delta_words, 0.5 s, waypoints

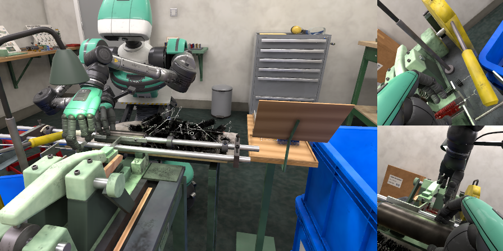R -253 326 705, 30 71 -64, -16 -63 -76, 42, tips 15 19 124, 24 73 125, 7 79 124, -10 41 61, -21 40 55. L -275 282 569, 1 100 0, 21 0 98, 29, tips 15 -25 124, 24 -69 125, 6 -69 126, -10 -41 66, -22 -40 59. Base. Camera 1092, 0 39 92, 100 1 0

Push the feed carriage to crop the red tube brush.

R right 4 down 4 near 3 tipaway 1 close 15t501506499i500498499m500498500r500500500l500500500 L down 1 near 1 tipaway 0 open 1t500500500i500500500m500500500r500500500l501501501 B500500500
